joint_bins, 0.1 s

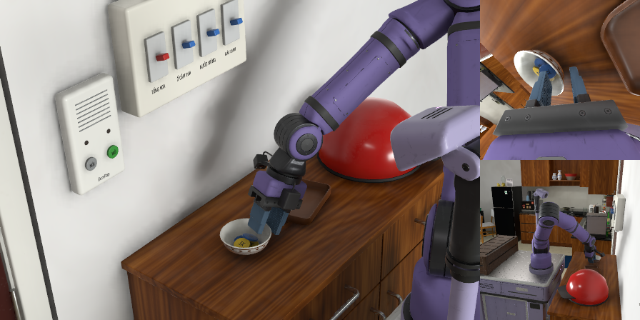R joints -111 -49 -98 142 -60 29 -103, 615 -19 36, 14 41 -90, -28 -86 -43, 34. Camera -192 978 941, 56 -65 -51, -77 -63 -5

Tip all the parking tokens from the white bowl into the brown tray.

128 128 128 128 128 128 128 92
